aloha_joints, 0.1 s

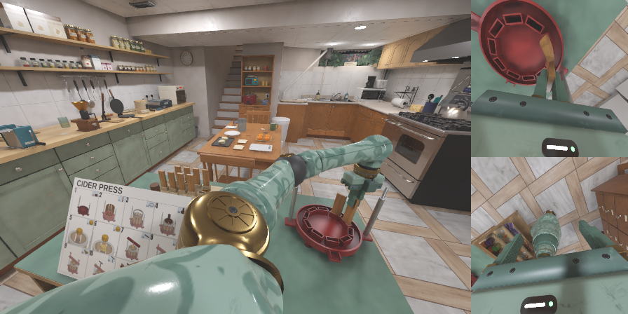R joints 151 93 -120 131 -129 142 -159, 298 -395 270, 0 1 -100, -57 -82 -1, 110. L joints 79 57 -58 56 114 -122 127, 531 541 153, 0 0 -100, 100 0 0, 11. Torso joints 343. Base. Head 86 25. Camera 71 92 562, 6 90 -43, 100 -7 0
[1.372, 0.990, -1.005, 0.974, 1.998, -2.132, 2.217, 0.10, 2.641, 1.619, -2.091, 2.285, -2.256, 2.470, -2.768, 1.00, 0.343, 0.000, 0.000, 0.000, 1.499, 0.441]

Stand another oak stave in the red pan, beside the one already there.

[1.361, 0.987, -1.004, 0.968, 1.986, -2.115, 2.205, 0.00, 2.641, 1.619, -2.092, 2.285, -2.256, 2.469, -2.768, 1.00, 0.343, 0.000, 0.000, 0.000, 1.498, 0.441]
